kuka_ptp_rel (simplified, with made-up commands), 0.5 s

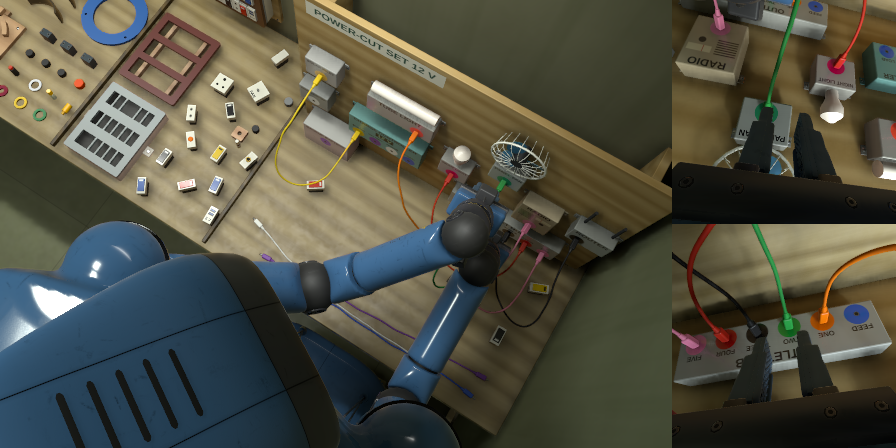R joints -2 3 104 0 -71 3, 581 -205 136, 58 1 -81, 2 100 2, 28. L joints -47 35 97 -29 -100 34, 570 -147 359, 65 1 -76, -2 100 0, 24. Torso joints 756. Base. Camera 92 -121 1530, 23 15 -96, 53 -85 -1

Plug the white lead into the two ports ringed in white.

R: PTP_REL {A1 3.71, A2 -1.63, A3 14.46, A4 3.26, A5 -15.65, A6 6.05}
L: PTP_REL {A1 1.86, A2 -14.13, A3 17.56, A4 -5.31, A5 -5.95, A6 2.28}
